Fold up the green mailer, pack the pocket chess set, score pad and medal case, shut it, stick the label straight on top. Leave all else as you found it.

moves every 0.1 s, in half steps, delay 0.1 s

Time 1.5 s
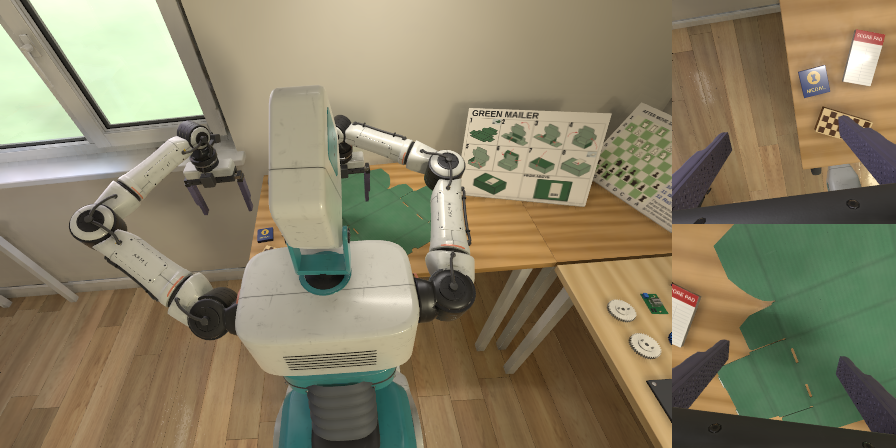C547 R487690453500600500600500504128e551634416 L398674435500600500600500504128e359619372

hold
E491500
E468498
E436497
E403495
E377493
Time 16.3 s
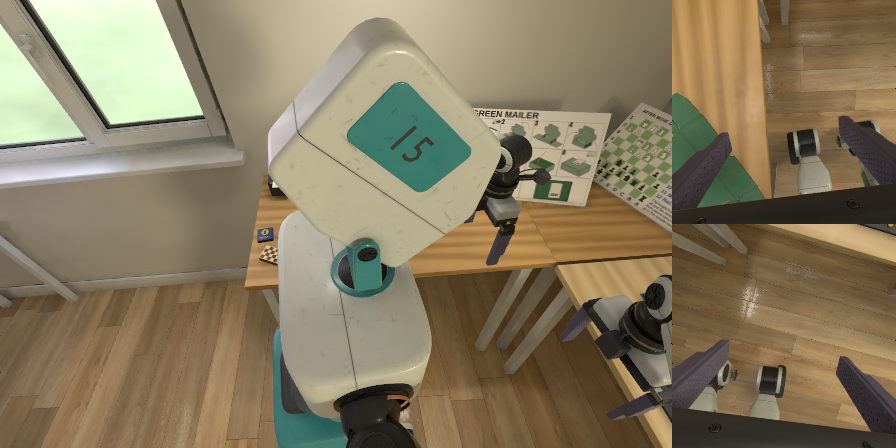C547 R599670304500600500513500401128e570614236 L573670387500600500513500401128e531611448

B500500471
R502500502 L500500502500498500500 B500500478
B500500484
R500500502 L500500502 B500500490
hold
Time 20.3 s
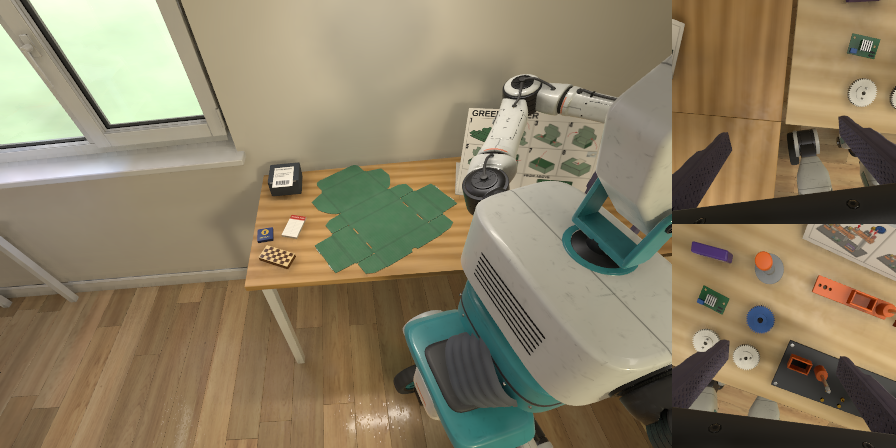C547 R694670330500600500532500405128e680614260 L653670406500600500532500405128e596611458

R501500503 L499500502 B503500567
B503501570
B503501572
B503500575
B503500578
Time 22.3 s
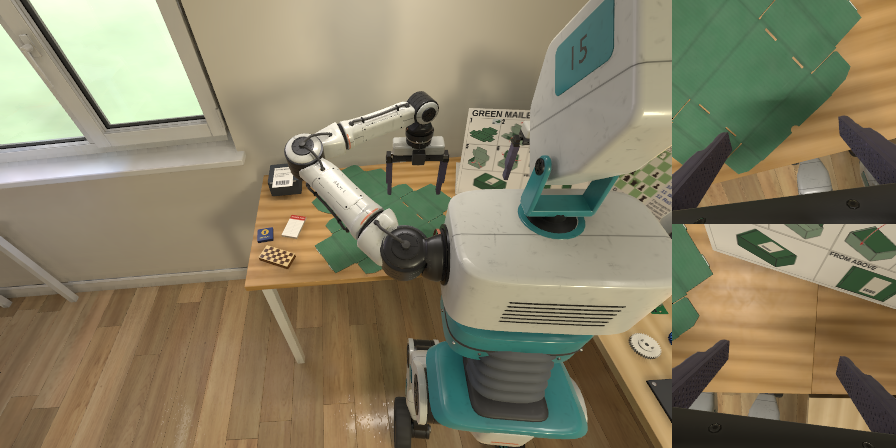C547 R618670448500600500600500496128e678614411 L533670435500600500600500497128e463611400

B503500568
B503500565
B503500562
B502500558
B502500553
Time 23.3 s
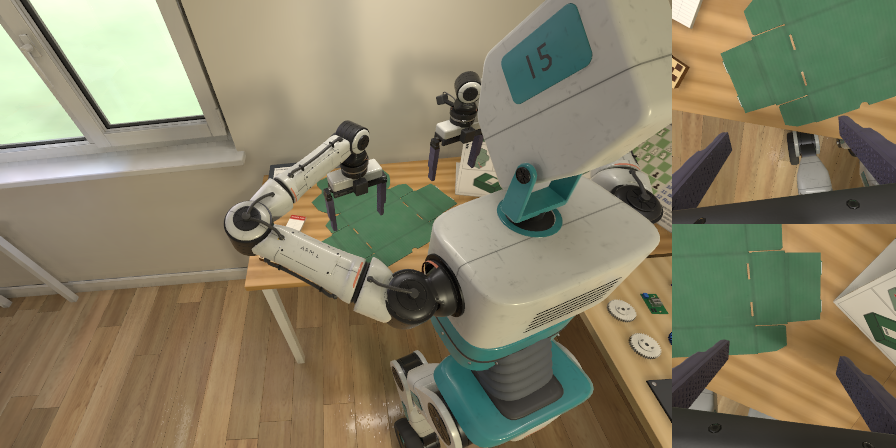C547 R569670457500600500593500537128e642614445 L496670412500600500593500537128e447611355

B501500524
R502500501 B501500519
B501500513
L501500503 B500500508
hold
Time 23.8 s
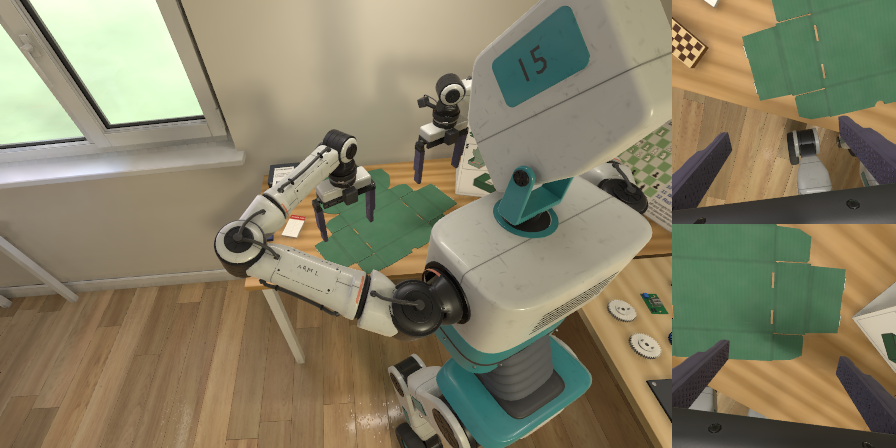C547 R558670457500600500589500545128e632614451 L489670405500600500589500545128e445611344

hold
hold
hold
R477540502500498500480 L511544492500496500460
R453580503500494500460 L519590485499492502460
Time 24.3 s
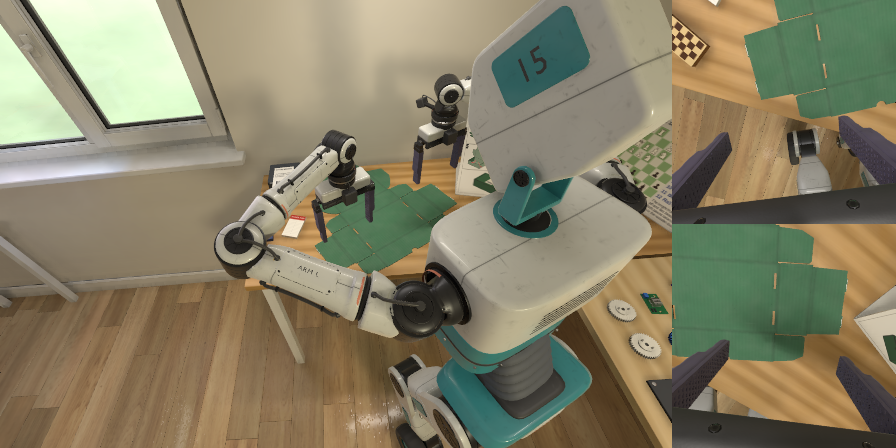C547 R557671457500600500589500545128e630616451 L489671405500600500589500546128e445612344

R444598505500492500500 L520608483499490502460
R445596506500494500460 L521602486500490500500
R446594504502494501500e450540502 L517594488500494500460e499534511
R446592504501494503460e453536499 L513588493500496500460e501528512
R458588503501494503470 L508582497500498500460
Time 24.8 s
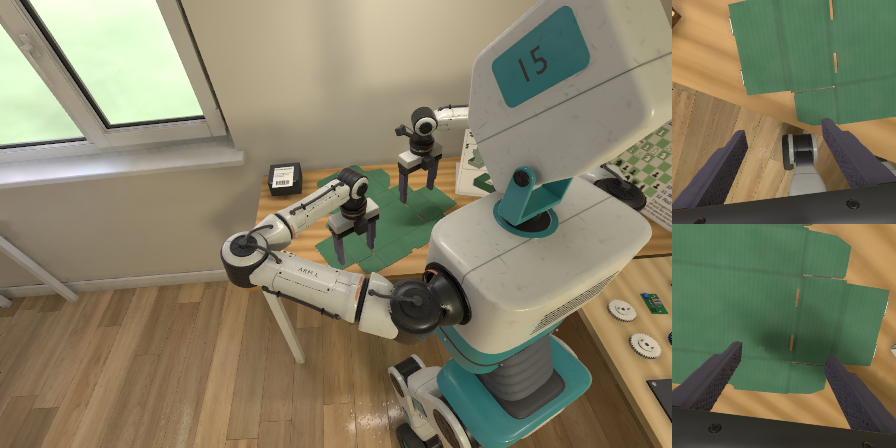C547 R543697458501600500586499551078e616628452 L494699401499600499585502552073e445623347

R470582503 L504574500500500500460
R483572503502498501500 L501544503502500501460
R495562502 L500514500502500501476
R500542500
R500524500 L500498500
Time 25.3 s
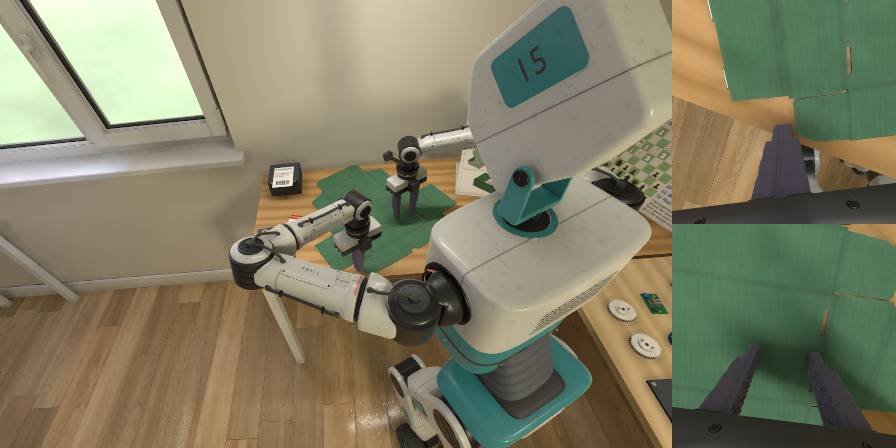C547 R537717458501600500585499553058e611637451 L495712400498600499585502553000e445628349

R500516500
R500520500
R500522500
hold
hold
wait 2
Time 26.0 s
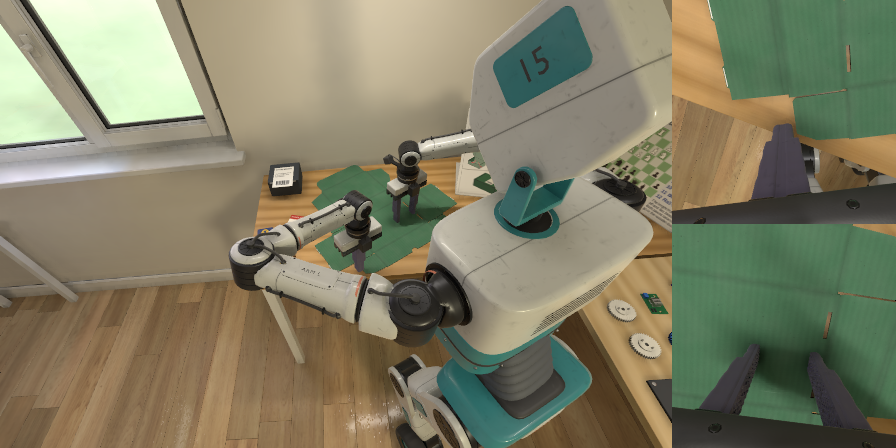C547 R537718458500600500585500553058e611638451 L495711400498600499585502553000e445628349

L497502505
hold
hold
hold
R500524500 L499522502
L501540503
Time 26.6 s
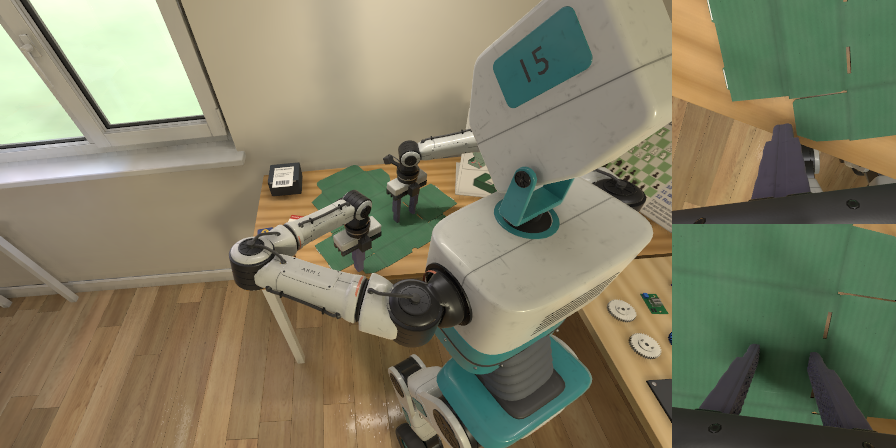C547 R537718458500600500585500553058e611638451 L495712401498600499585502553000e445628349

L501534503
L499518502
L499512502
L501510503
L507506508
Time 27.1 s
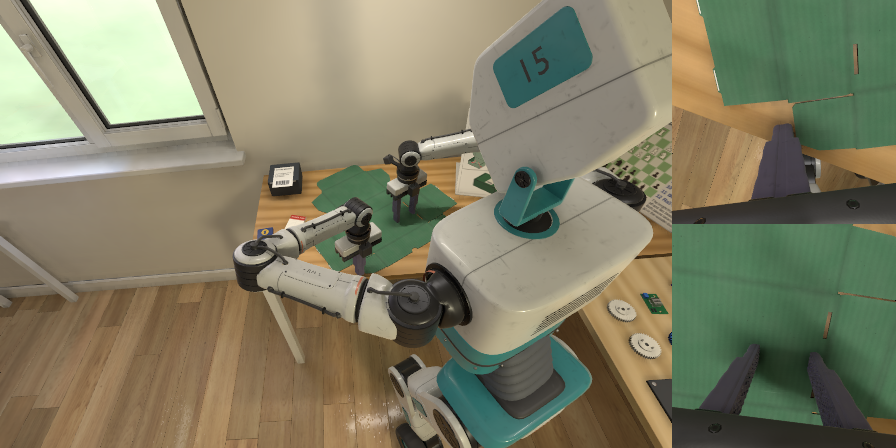C547 R537718458500600500585500553058e611638451 L495718401498600499585502553000e445631350

L516504513
hold
L512502508
L512494508
L512484508
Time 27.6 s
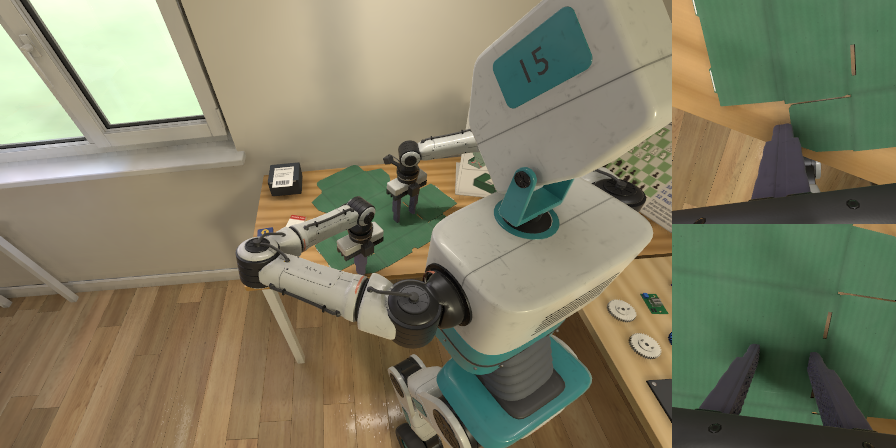C547 R537718458500600501585500553058e611638451 L496718401497600498585504553000e446631353

L512474511
L513466513
L520460517e504476509
L529460522
L537466528
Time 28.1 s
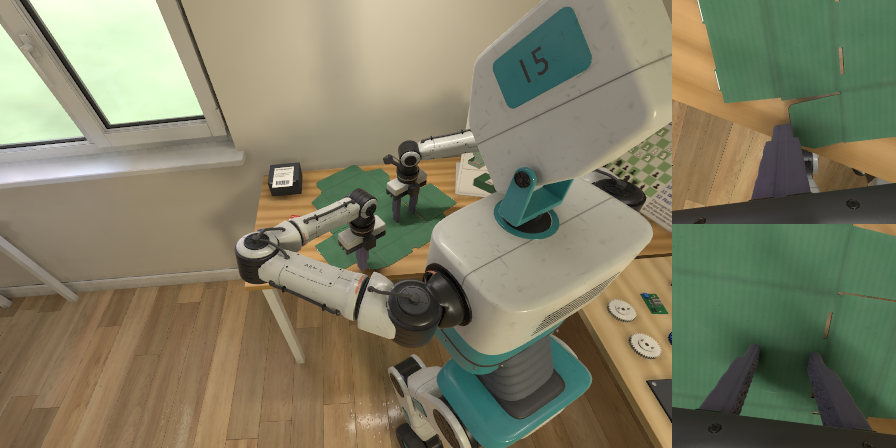C547 R537718458500600501585500553058e611638451 L499710403497600498585504553000e448626355

L546474532
L556486540
L557502538
L552510535
L547520531
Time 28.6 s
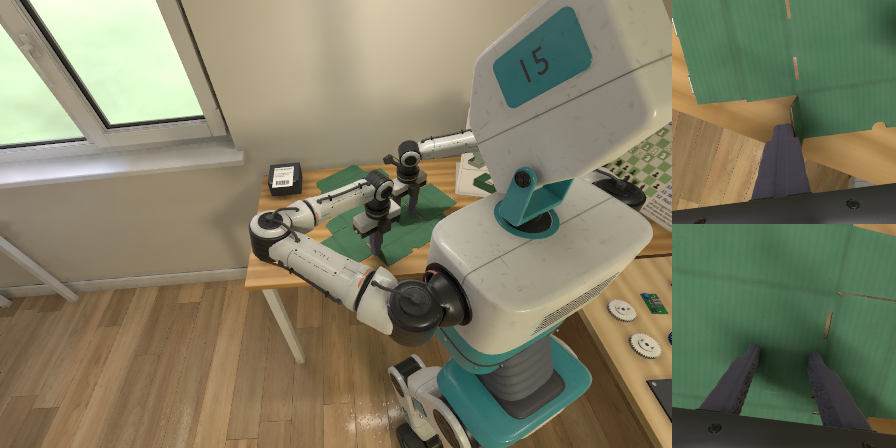C547 R537718458500600501585500553058e611638451 L512705411498600499585503553000e456626368

L540530527e530510538
L533538523
L524540519
L516538513
L508528506
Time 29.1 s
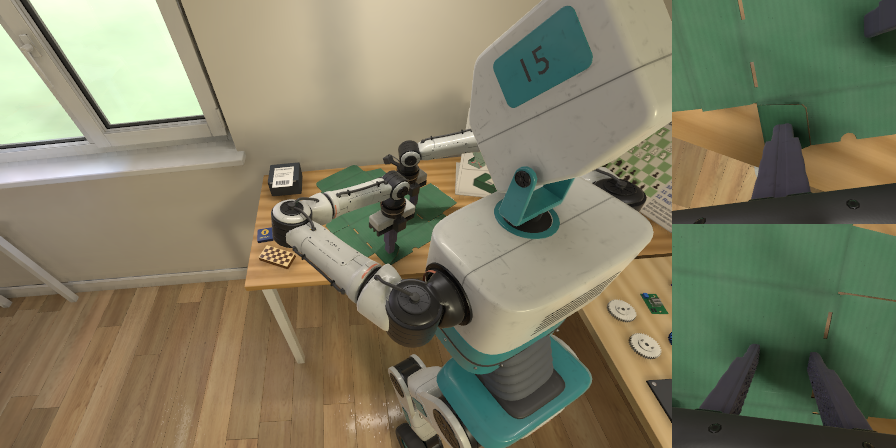C547 R537718458500600501585500553058e611638451 L521713417498600499585502553000e463630376

L501512503
L490474497
L480436490
L470414485
L458416481e466452456
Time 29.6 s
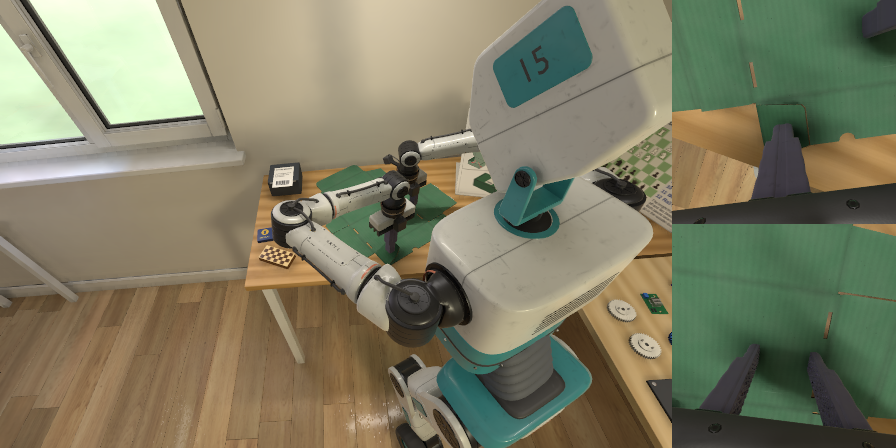C547 R537718458500600501585500553058e611638451 L520709416498600499585502553000e461628374

L429450489e459468443
L403486500
L390502505
L389504507
L389504507
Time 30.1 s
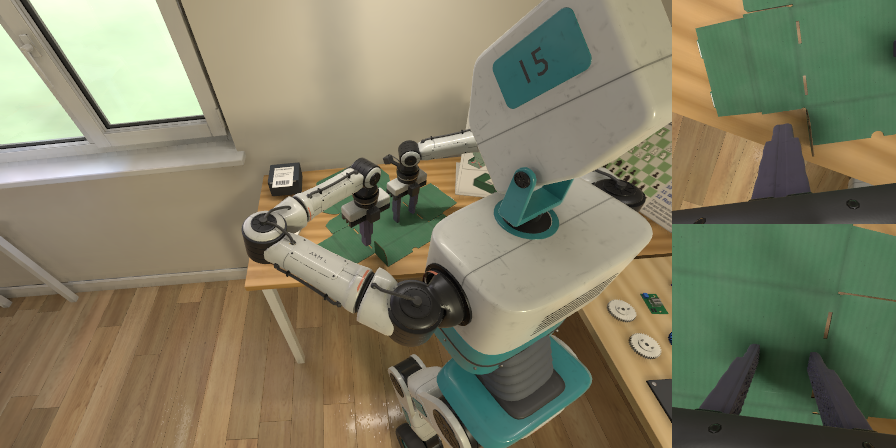C547 R537718458500600501585500553058e611638451 L499697413499600499585502553000e450622359

L391504508
L394504507e484500461
L401510506e488500467
L426526505500500500500
L453544503
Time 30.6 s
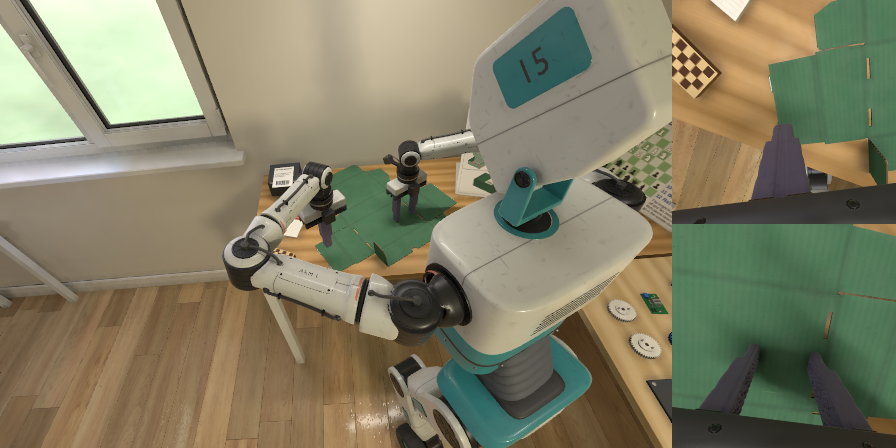C547 R537718458500600501585500553058e611638451 L468698415499600499585501553000e444624345

L477560502
L492564503
L498542504
hold
hold
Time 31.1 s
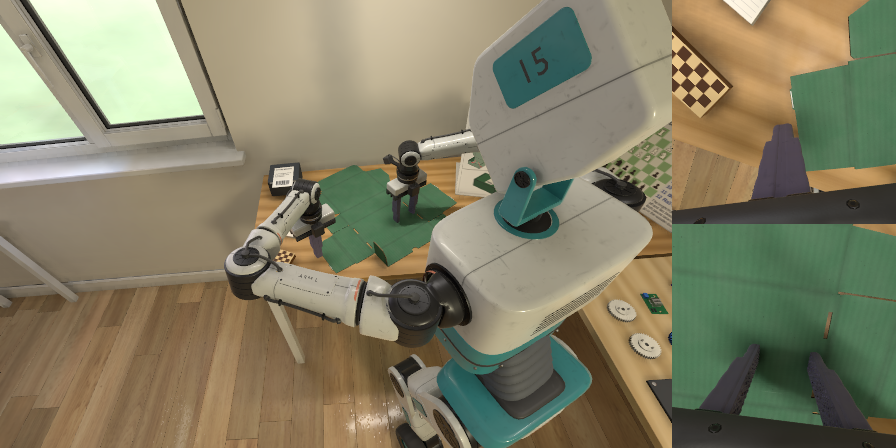C547 R537718458500600501585500553058e611638451 L463711415499600499585502553000e443629345

hold
L499526502
L501546503
L501538503
L499520502
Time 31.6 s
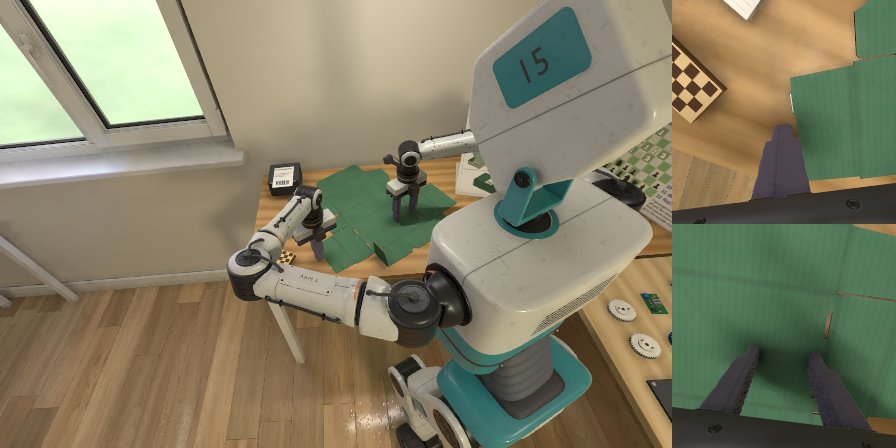C547 R537718458500600501585500553058e611638451 L464717415499600499585502553000e444632346

L499512502
L501510503
L508506506
L514504512e505492516
L514504512e504492513
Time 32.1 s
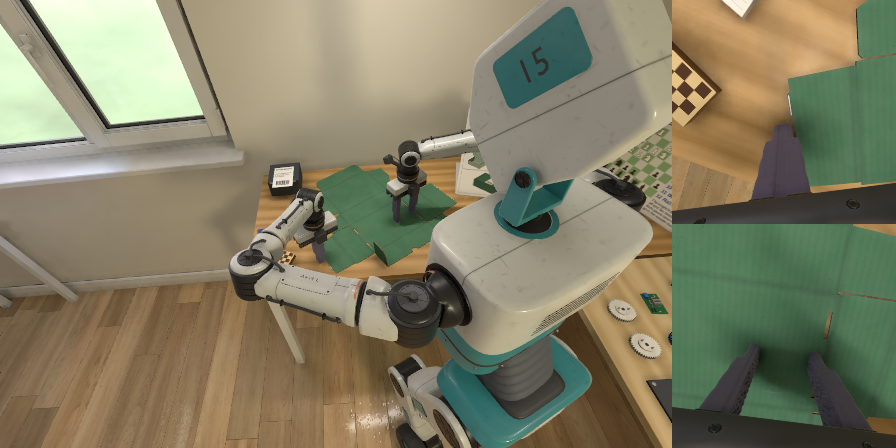C547 R537718458500600501585500553058e611638451 L465718416498600499585502553000e444633347

Re498506499 L508502506e504500506
L508494506
L508484506
L511472510
L516466513
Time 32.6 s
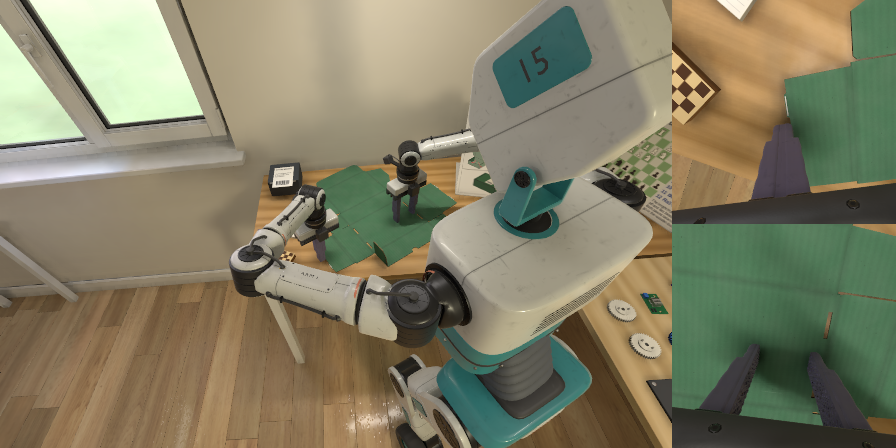C547 R537718458500600501585500553058e611637451 L465716416497600498585503553000e444631348

L521462515
L529462519
L535468524
L540480527
L545498530
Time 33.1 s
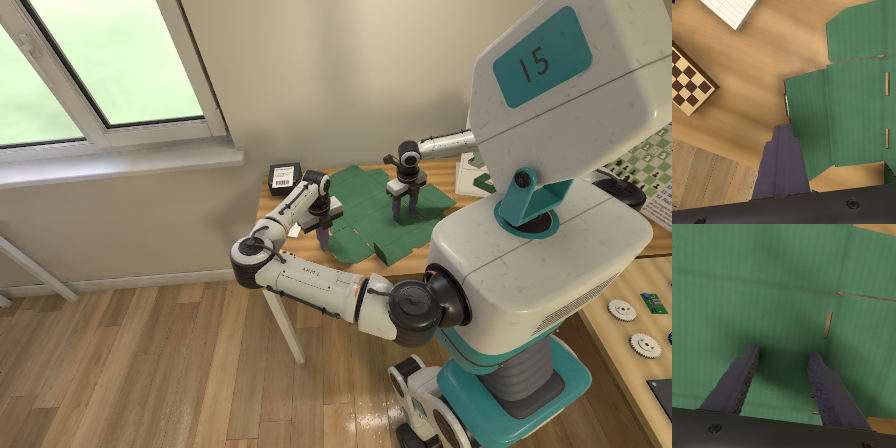C547 R537718458500600501585500553058e611637451 L470706419497600498584504553000e445628350

L547518531
L540528527
L533518523e516502530
L529498519
L527480518
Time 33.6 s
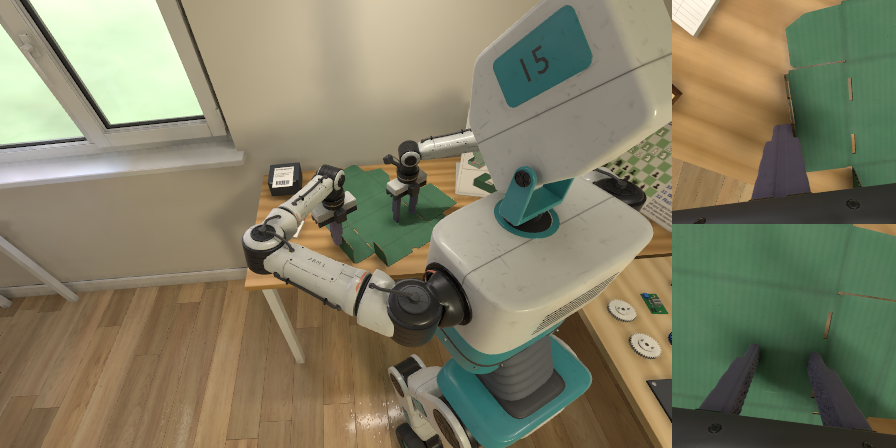C547 R537718458500600501585500553058e611637451 L480708425498600499585502553000e449628359

L532468521
L536466523501500498520
L532470521
L529478519502502496540
L525486517502502496537
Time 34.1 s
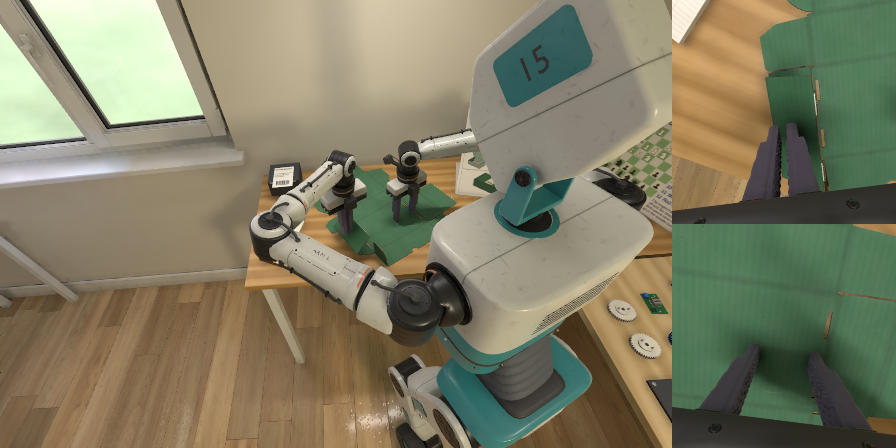C547 R537718458500600501585500553058e611637451 L488700430499600500585501553029e453625365

L521494515501500498531
L518502513
L520506514501500498500
L533512523506500488500
L548516533512500477493e501518503
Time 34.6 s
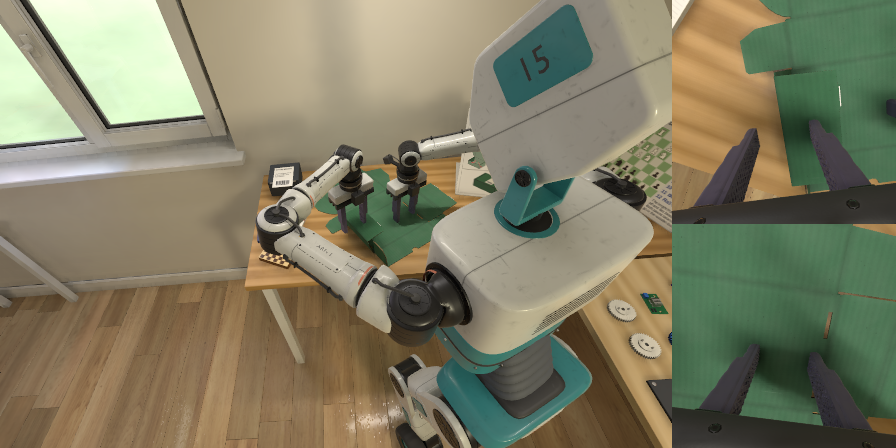C547 R537718458500600501585500553058e611637451 L495699435503600503585496553060e456626368

L548518533514500476500
L541516530512500481490
L535514524506500488500
L529512519
L516508513
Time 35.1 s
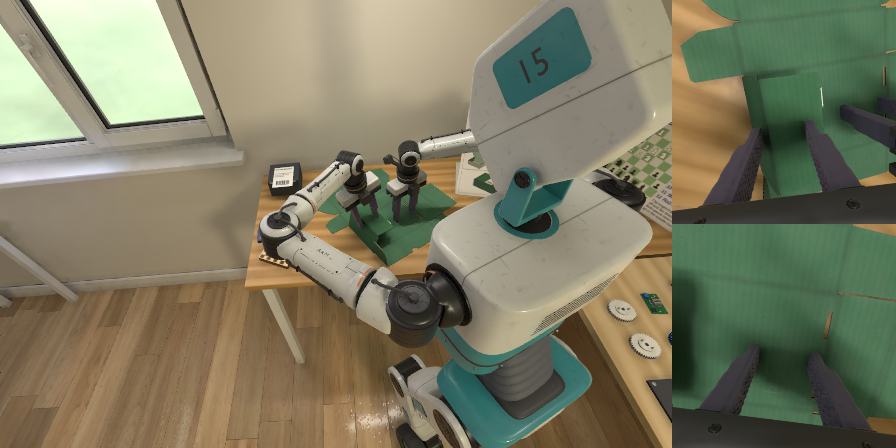C547 R537718458500600501585500553058e611637451 L506703442518598511583479552050e457630370

L499502502499500502510
L463486479495500511500
L427470463488500519470
L406470477485500521500e494466490
L397480504485500521460e509470509
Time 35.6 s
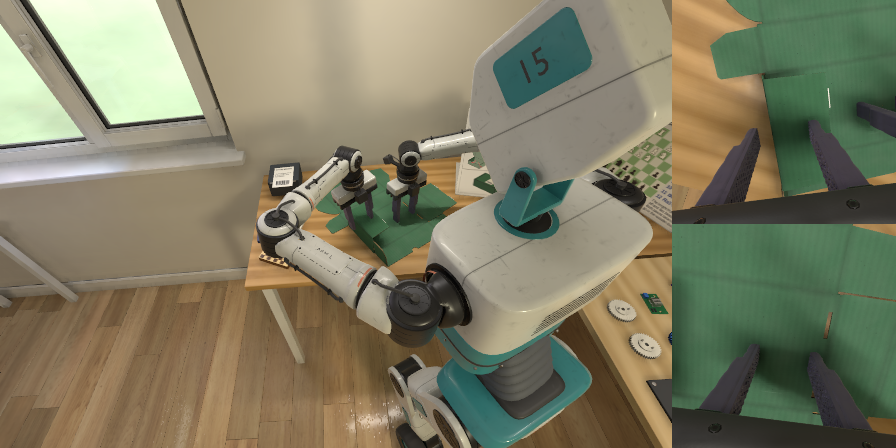C547 R537718458500600501585500553058e611637451 L494698437507600504585492553055e455626367

L396496528490500515460e512488515
L402512543495500509467e515504519
L416528543
L434540534
L457560519499500502500
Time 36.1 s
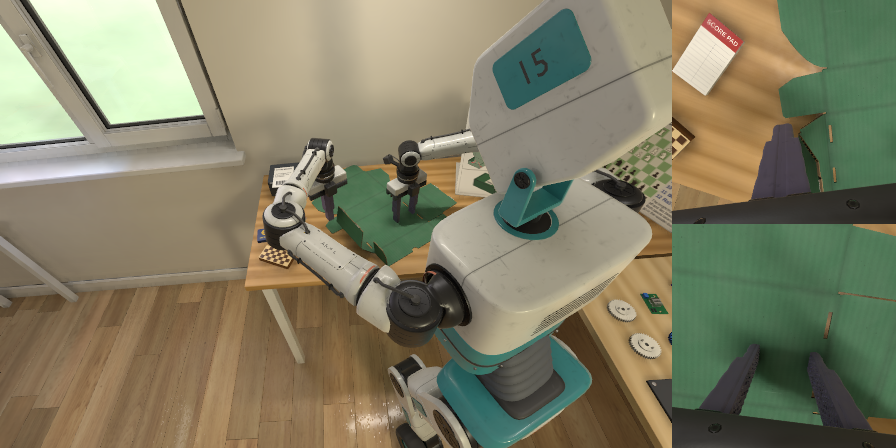C547 R537718458500600501585500553058e611637451 L472700444500600499585501553000e458626371

L478570504
L493548501
L497518501
hold
hold
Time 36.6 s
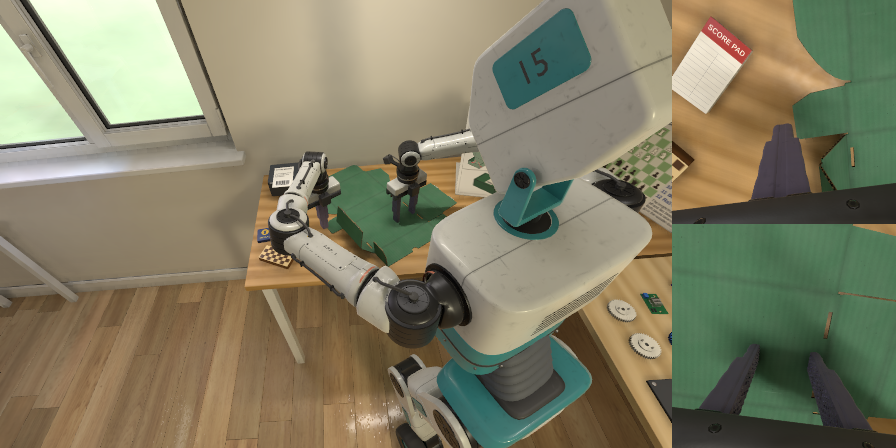C547 R537718458500600501585500553058e611637451 L468711445499600499585502553000e459632373

L498526504
L498546504
L501540503
L501520503
L501512503
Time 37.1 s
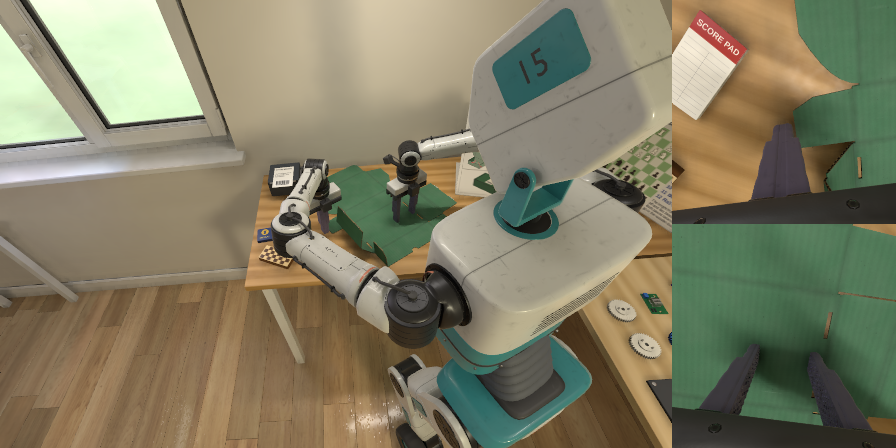C547 R537718458500600501585500553058e611637451 L468717445499600499585502553000e460635373

L501510503
L508508506
L514504512
L514504512
L512502508
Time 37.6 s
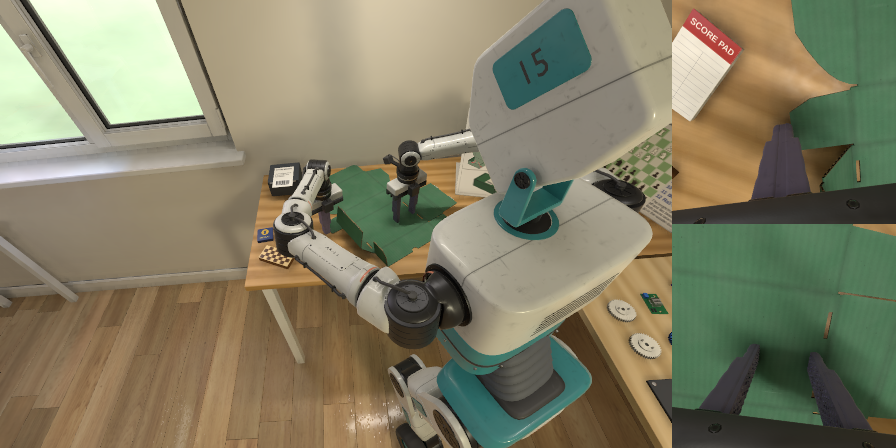C547 R537718458500600501585500553058e611637451 L469718446498600498585503553000e461636374

L512494508e503486504
L512484508e500482500
L515472510
L519470512
L526464515
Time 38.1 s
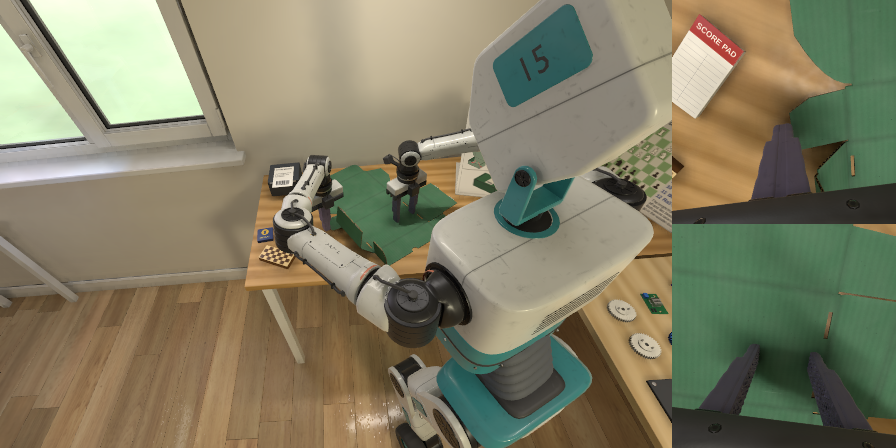C547 R537718458500600501585500553058e611637451 L469713447497600498584503553000e462633375

L533462519
L541466525502502496500
L550474530
L558490536
L560504537
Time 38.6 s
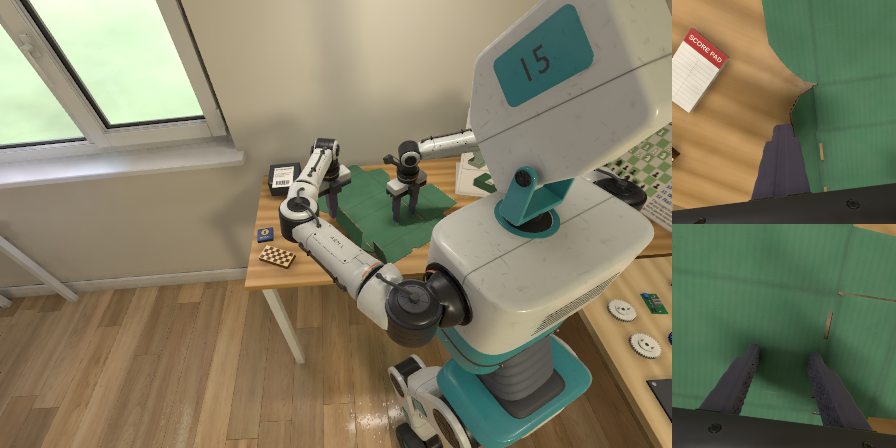C547 R537718458500600501585500553058e611637451 L478704452498600499585502553000e465629378

L553512533
L547520531
L540532527
L533538523
L522542518
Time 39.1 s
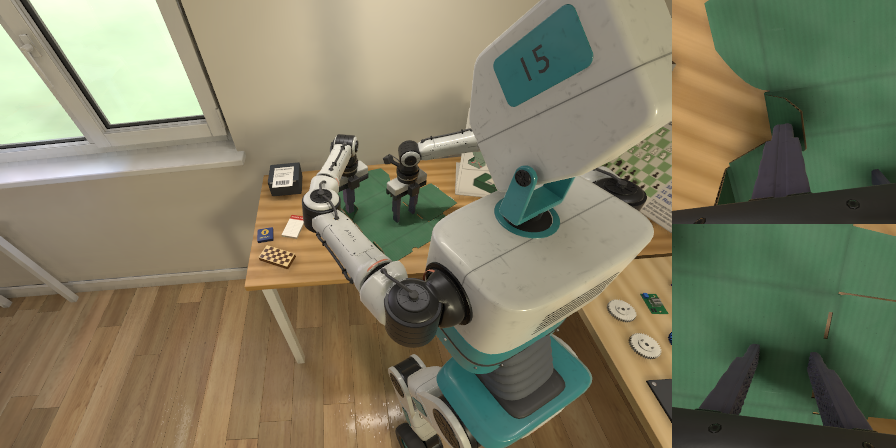C547 R537718458500600501585500553058e611637451 L491709460499600499585502553000e477632387

L513540513
L507530508
R501520498 L501512503
R503502499 L490474497e487474495
R505480503498500499491 L488442487500500500526e471456487
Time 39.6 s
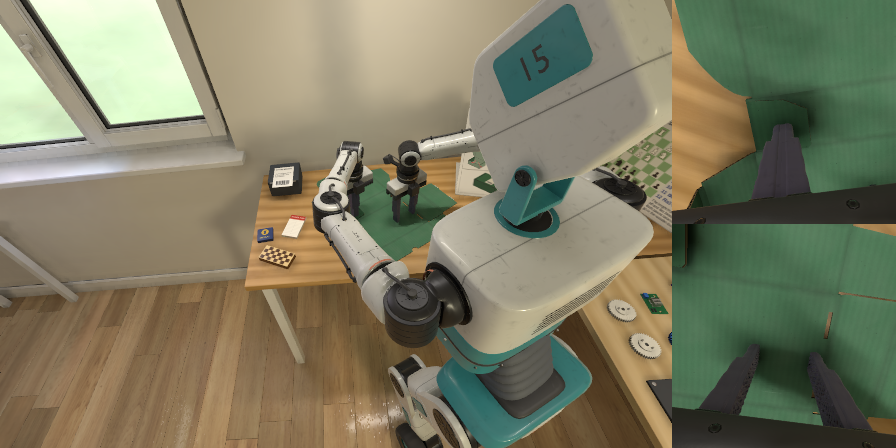C547 R537718458500600501585500553058e611637451 L494715462499600499585502553000e482637389

R517454524 L518450460
R527440552502500501468 L556478430501500498540
R532458579 L570496419501500498540
R532480597501500498460 L569502425499500497535
R531494603501500498463 L549516447e485500486
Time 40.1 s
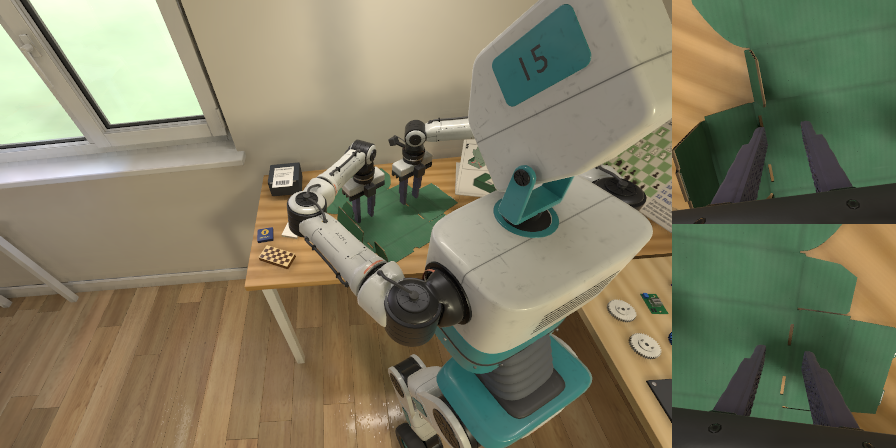C547 R543707472500600500585500553033e615632452 L504707447499600501585501553051e469629382

R531498603501500498478 L526534471e495508497
R531514599 L511546488
R531530585 L504548496
R519528550 L502540501
R506510519 L500524500
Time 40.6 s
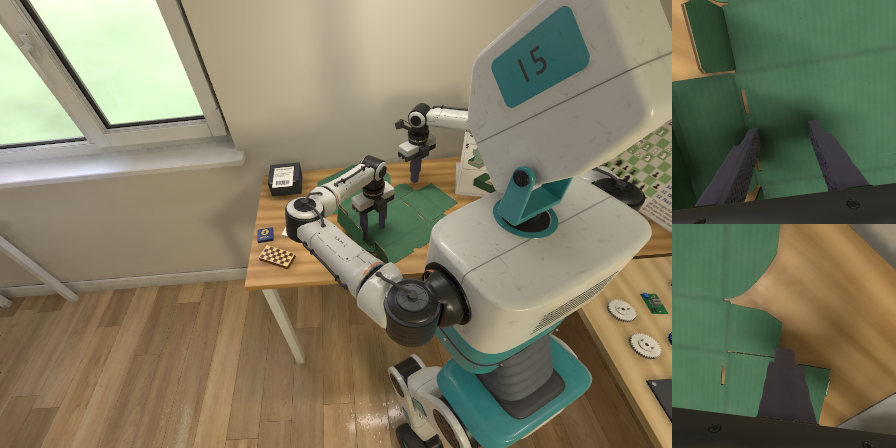C547 R552711497501600500585499553000e611635452 L509716441500600500585501553058e468632380

L501516498
L500518500
L500518500500500500500
hold
hold
hold
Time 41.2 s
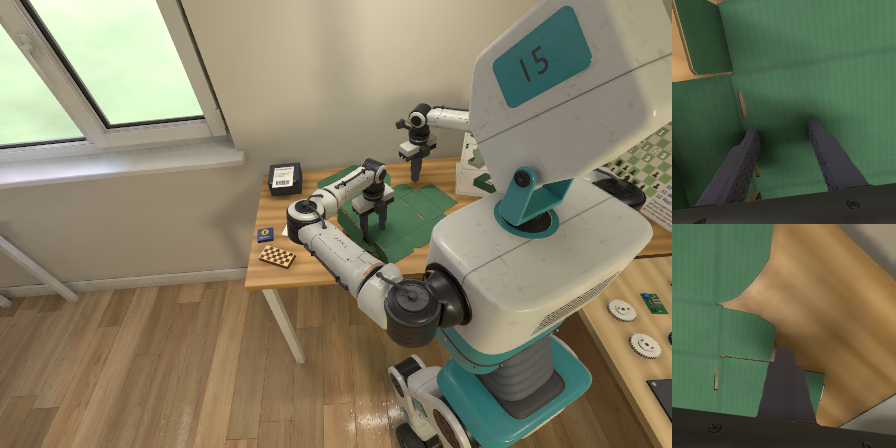C547 R552711497501600501585498553000e610635451 L509718441500600500585500553058e468634381

hold
hold
R496504503
hold
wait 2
R498526504500498500500 L500524500
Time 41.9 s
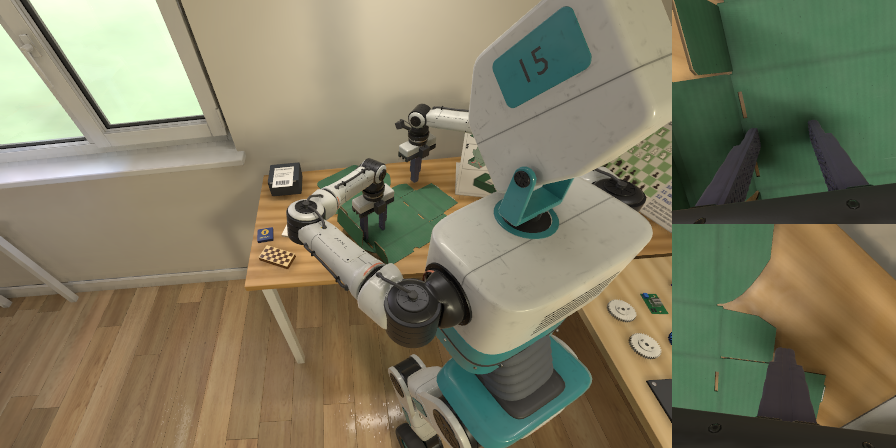C547 R552711497501600501585498553000e610636451 L509718441500600500585500553058e468634381

R497546505500496500500 L500526500
R497538505 L500528500
R498520504
R497512501
R497512501e496496500
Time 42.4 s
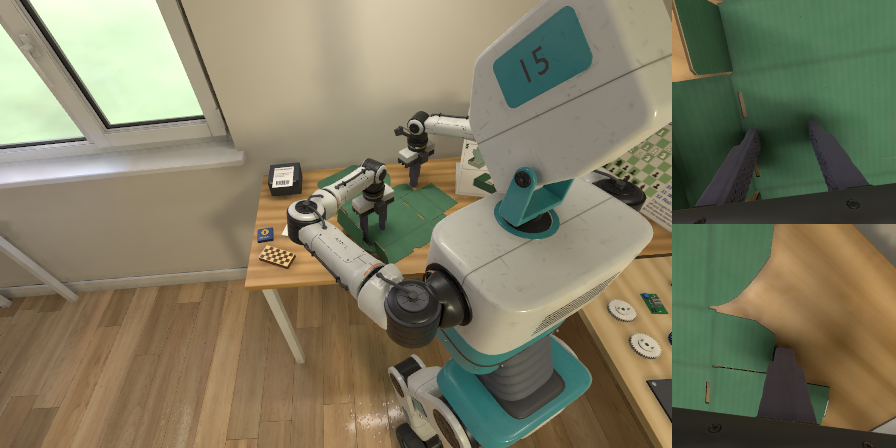C547 R551718498501600501584498554000e608639450 L509718441500600500585500553058e468634381

R488508496
R482506491
R484506492
R486504493
R486496493
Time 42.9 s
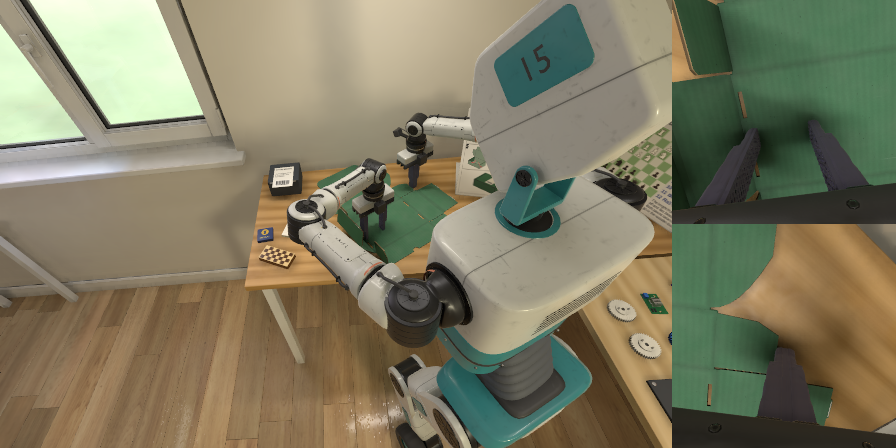C547 R551718498502600502584497554000e607639450 L509718441500600500585500553058e468634381

R486486493
R482474491
R479468489
R472464484
R466462478
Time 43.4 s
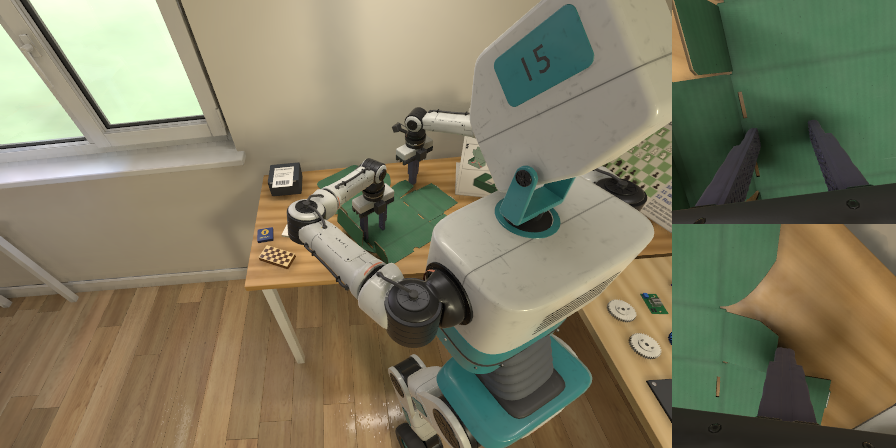C547 R550712497503600502584496554000e607636451 L509718441500600500585500553058e468634381

R457466474
R449478468
R440492463
R440506463
R446510468
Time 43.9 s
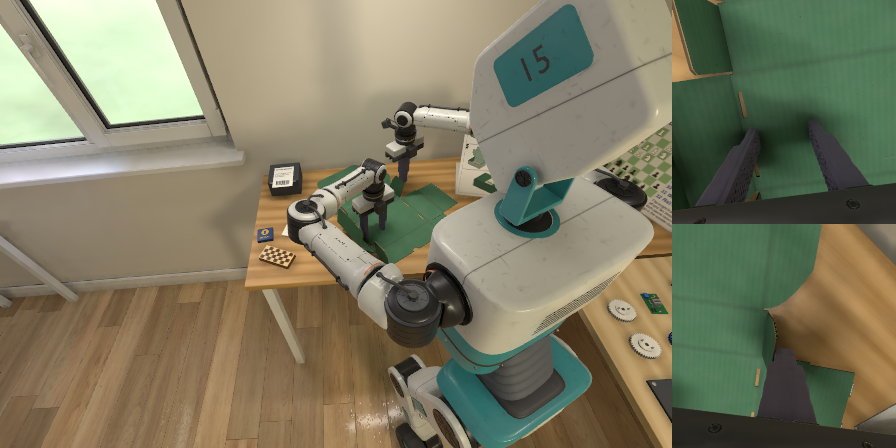C547 R538705489502600502584498554000e601632449 L509718441500600500585500553058e468634381

R452520471
R458532477
R465540480e469512486
R475542487
R483538494
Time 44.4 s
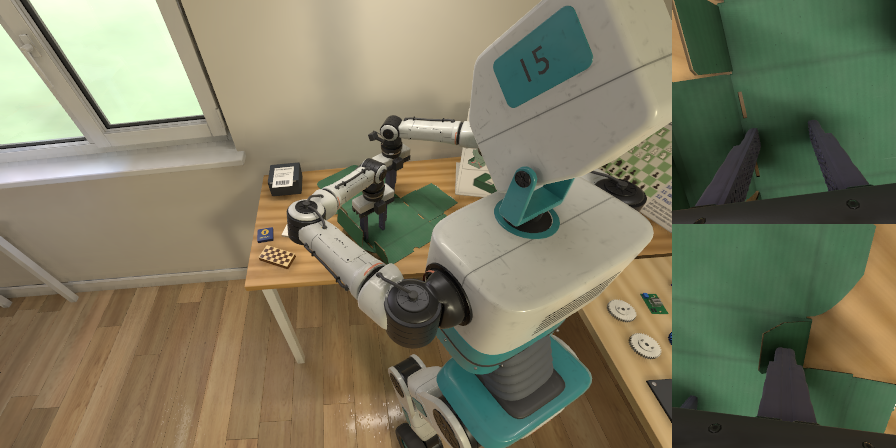C547 R527711482501600501584498554000e592635445 L509718441500600500585500553058e468634381

R490530497
R496514500
R505474507
R518436513
R529416522
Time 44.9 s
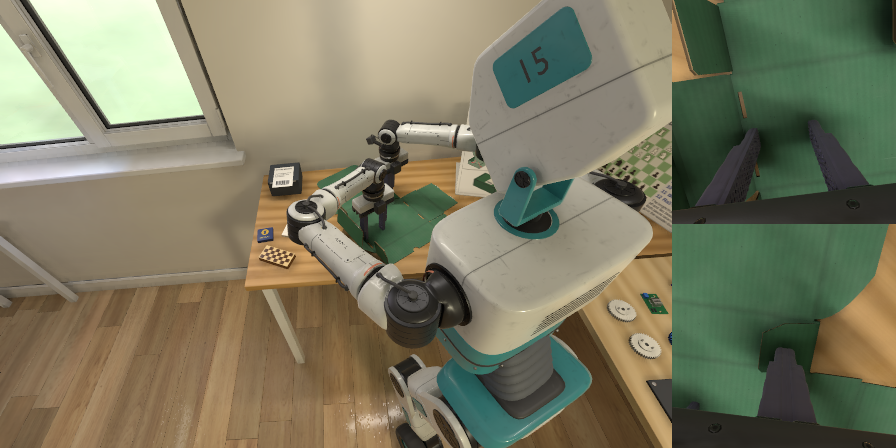C547 R527711482501600501584498554000e590637444 L509718441500600500585500553058e468634381

R540418523
R567450509e576466527 Le504512502
R592486491e612480532
R606504482
R607506478
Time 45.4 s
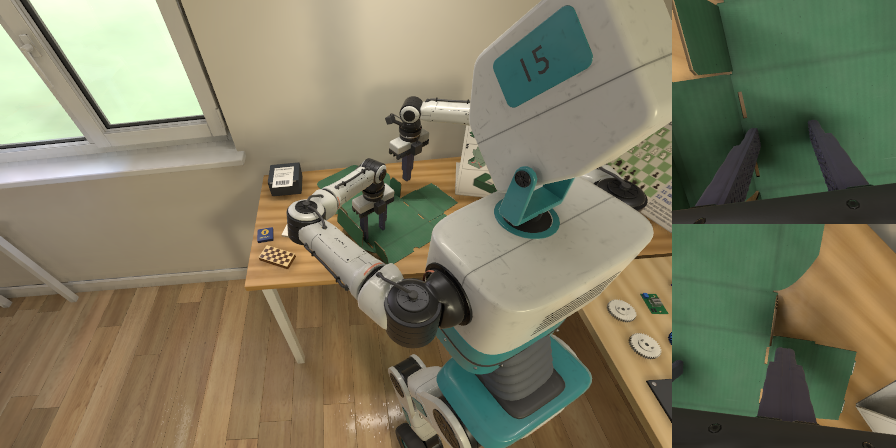C547 R548697482501600502584498554000e616627452 L509718441500600500585500553058e468634381

R607504478
R607504480
R607504480e604498485
R606506482e598498478
R598514483e590502474
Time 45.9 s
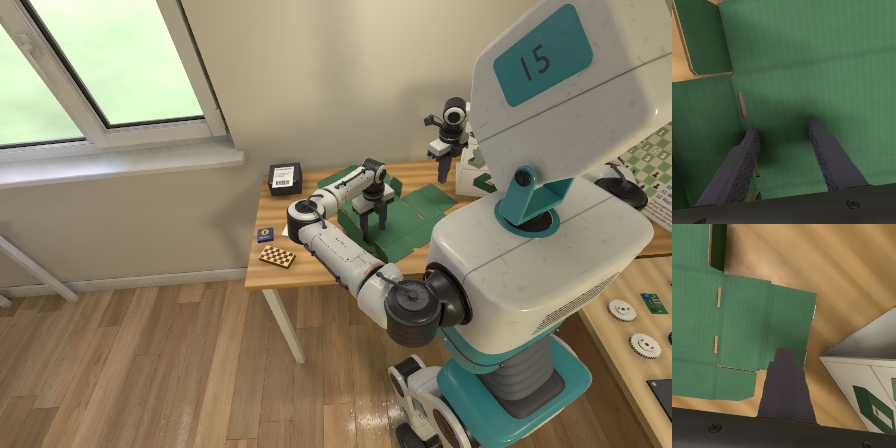C547 R574697477501600502584498554000e641627451 L509718441500600500585500553058e468634381

R584522484e572506473
R555534490
R527546496
R511556501
R503556504
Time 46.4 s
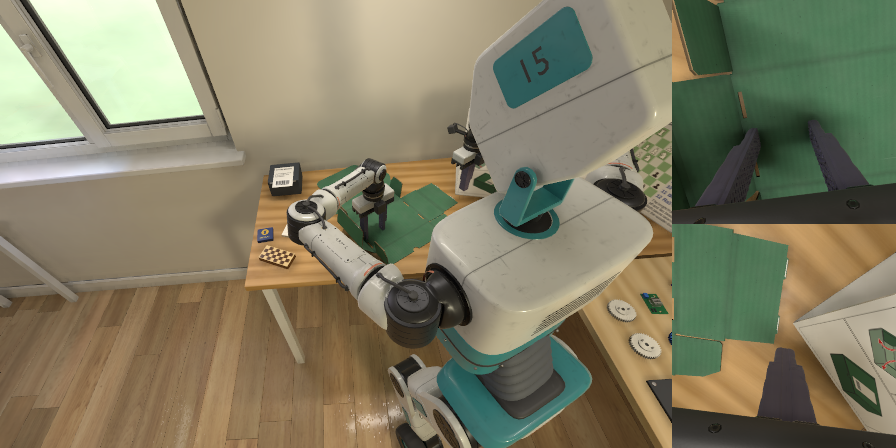C547 R590707474501600501584499554000e659631445 L509718441500600500585500553058e468634381

R498536504
R498514504
hold
hold
R499526502
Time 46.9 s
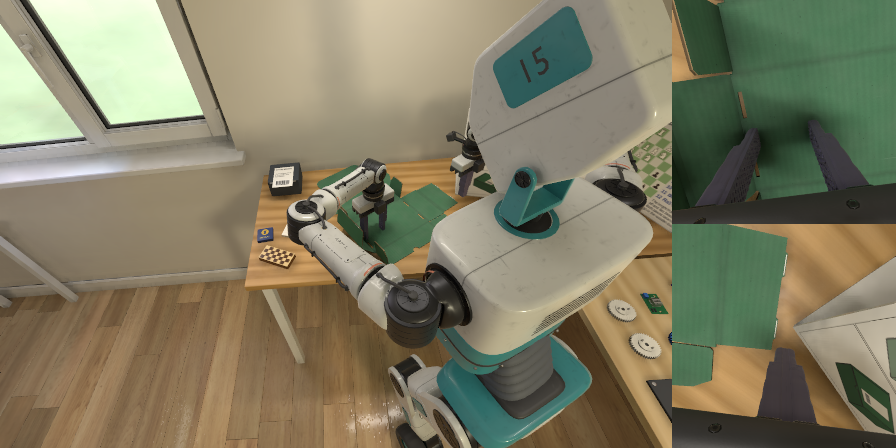C547 R590711474501600501584498554000e658632445 L509718441500600500585500553058e468634381

R497546501
R497538501
R499520502
R499512502
R497510501
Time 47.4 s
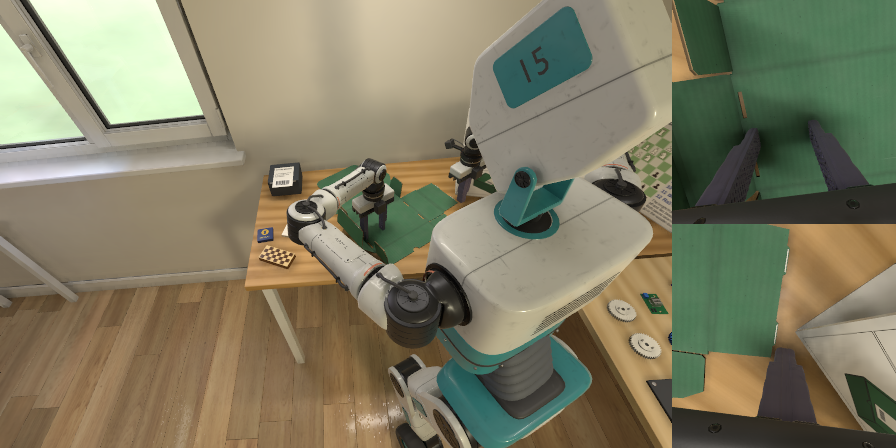C547 R590718474501600501584498554000e657635446 L509718441500600500585500553058e468634381

R488506496
R482504491
R484504492
hold
R491494495
